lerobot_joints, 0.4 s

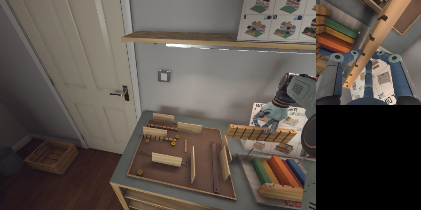R joints 18 42 55 2 77 -21, 604 -189 1094, 0 0 -100, 100 6 0, 22, tips 0 -26 147, 13 8 144, -13 9 144. Torso joints 307. Base. Camera 55 229 1574, 78 18 -60, 22 -98 0
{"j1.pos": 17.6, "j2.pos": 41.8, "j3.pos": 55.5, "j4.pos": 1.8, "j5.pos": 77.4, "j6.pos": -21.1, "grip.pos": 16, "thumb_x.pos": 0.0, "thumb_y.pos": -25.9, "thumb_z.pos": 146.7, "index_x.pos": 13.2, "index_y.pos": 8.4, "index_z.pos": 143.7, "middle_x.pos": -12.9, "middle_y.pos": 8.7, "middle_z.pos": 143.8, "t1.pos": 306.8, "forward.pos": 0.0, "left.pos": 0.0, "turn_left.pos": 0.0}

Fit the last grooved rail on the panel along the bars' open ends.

{"j1.pos": 25.8, "j2.pos": 45.5, "j3.pos": 48.1, "j4.pos": 1.8, "j5.pos": 81.5, "j6.pos": -30.4, "grip.pos": 5, "thumb_x.pos": 0.0, "thumb_y.pos": -8.4, "thumb_z.pos": 138.9, "index_x.pos": 13.9, "index_y.pos": -2.1, "index_z.pos": 141.3, "middle_x.pos": -13.7, "middle_y.pos": -1.8, "middle_z.pos": 141.6, "t1.pos": 306.8, "forward.pos": 0.0, "left.pos": 0.2, "turn_left.pos": 0.0}
